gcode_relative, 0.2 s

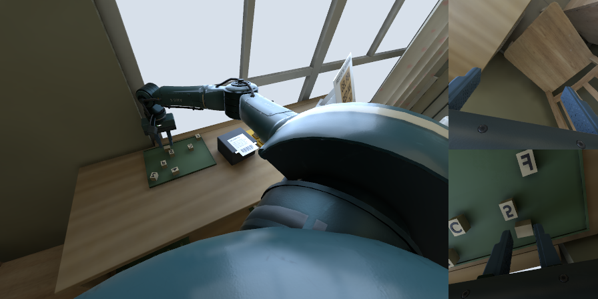R 585 -287 830, 0 0 -100, 49 87 0, 30. L 549 172 1050, 0 0 -100, 0 100 0, 110. Base. Head -50 45. Camera 82 -62 1292, 46 -54 -71, -76 -65 0

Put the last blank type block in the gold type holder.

T1 G91 G1 X0.3 Y0.3 Z-1.6
